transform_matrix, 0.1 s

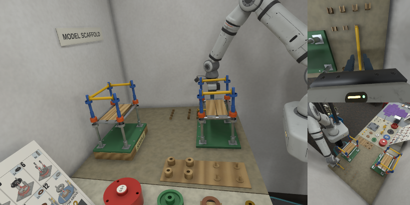R 520 -207 875, 0 0 -100, 27 -96 0, 26. Base. Camera 262 864 1317, 50 -79 -35, -86 -49 -14
matrix: 0.964 0.266 0.000 0.520 0.266 -0.964 -0.001 -0.207 0.000 0.002 -1.000 0.875; gripper: 0.026
base: 0.000 0.000 0.000

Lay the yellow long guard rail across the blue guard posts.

matrix: 0.964 0.266 0.000 0.519 0.266 -0.964 -0.001 -0.208 0.000 0.001 -1.000 0.872
